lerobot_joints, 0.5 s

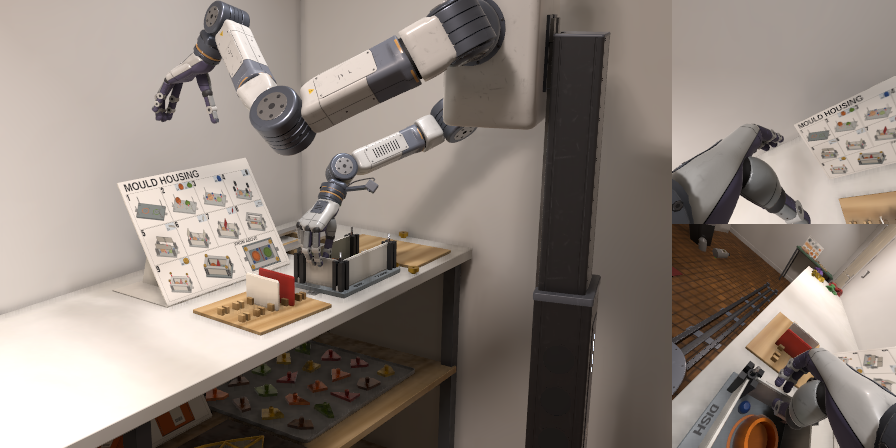R joints 32 38 -65 85 77 -42 -48, 460 -112 77, -2 3 -100, 26 96 2, 15, tips 15 32 124, 24 62 125, 6 61 125, -10 41 63, -21 40 57. L joints 59 16 -39 87 27 -94 34, 671 100 427, 0 0 -100, -100 5 0, 96, tips 15 12 123, 21 -106 124, 4 -106 125, -13 -107 122, -28 -104 102. Torso joints 915. Base. Camera -283 1721 666, 35 -90 -25, -93 -36 0
{"right_j1.pos": 32.0, "right_j2.pos": 37.9, "right_j3.pos": -65.4, "right_j4.pos": 84.7, "right_j5.pos": 77.3, "right_j6.pos": -42.2, "right_j7.pos": -47.6, "right_grip.pos": 15, "right_thumb_x.pos": 14.6, "right_thumb_y.pos": 31.8, "right_thumb_z.pos": 123.9, "right_index_x.pos": 23.8, "right_index_y.pos": 61.9, "right_index_z.pos": 124.9, "right_middle_x.pos": 6.0, "right_middle_y.pos": 61.2, "right_middle_z.pos": 124.8, "right_ring_x.pos": -10.3, "right_ring_y.pos": 41.2, "right_ring_z.pos": 62.5, "right_little_x.pos": -21.4, "right_little_y.pos": 39.5, "right_little_z.pos": 56.6, "left_j1.pos": 59.1, "left_j2.pos": 15.6, "left_j3.pos": -39.3, "left_j4.pos": 86.6, "left_j5.pos": 26.9, "left_j6.pos": -93.6, "left_j7.pos": 34.4, "left_grip.pos": 100, "left_thumb_x.pos": 15.0, "left_thumb_y.pos": 12.0, "left_thumb_z.pos": 123.1, "left_index_x.pos": 21.1, "left_index_y.pos": -105.6, "left_index_z.pos": 124.2, "left_middle_x.pos": 4.0, "left_middle_y.pos": -106.2, "left_middle_z.pos": 125.3, "left_ring_x.pos": -12.6, "left_ring_y.pos": -106.9, "left_ring_z.pos": 121.5, "left_little_x.pos": -28.2, "left_little_y.pos": -104.4, "left_little_z.pos": 102.2, "t1.pos": 914.9, "forward.pos": 0.0, "left.pos": 0.0, "turn_left.pos": 0.0}

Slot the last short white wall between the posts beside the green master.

{"right_j1.pos": 33.8, "right_j2.pos": 40.7, "right_j3.pos": -64.5, "right_j4.pos": 91.4, "right_j5.pos": 75.5, "right_j6.pos": -45.3, "right_j7.pos": -41.8, "right_grip.pos": 15, "right_thumb_x.pos": 14.6, "right_thumb_y.pos": 32.0, "right_thumb_z.pos": 123.9, "right_index_x.pos": 23.8, "right_index_y.pos": 62.0, "right_index_z.pos": 124.8, "right_middle_x.pos": 5.9, "right_middle_y.pos": 61.6, "right_middle_z.pos": 124.8, "right_ring_x.pos": -10.3, "right_ring_y.pos": 40.7, "right_ring_z.pos": 65.3, "right_little_x.pos": -21.5, "right_little_y.pos": 39.6, "right_little_z.pos": 58.5, "left_j1.pos": 59.1, "left_j2.pos": 15.6, "left_j3.pos": -39.3, "left_j4.pos": 86.5, "left_j5.pos": 26.9, "left_j6.pos": -93.6, "left_j7.pos": 34.3, "left_grip.pos": 100, "left_thumb_x.pos": 15.0, "left_thumb_y.pos": 12.0, "left_thumb_z.pos": 123.1, "left_index_x.pos": 21.1, "left_index_y.pos": -105.6, "left_index_z.pos": 124.2, "left_middle_x.pos": 4.0, "left_middle_y.pos": -106.2, "left_middle_z.pos": 125.3, "left_ring_x.pos": -12.6, "left_ring_y.pos": -106.9, "left_ring_z.pos": 121.5, "left_little_x.pos": -28.2, "left_little_y.pos": -104.3, "left_little_z.pos": 102.2, "t1.pos": 914.9, "forward.pos": -0.1, "left.pos": -0.1, "turn_left.pos": 0.0}
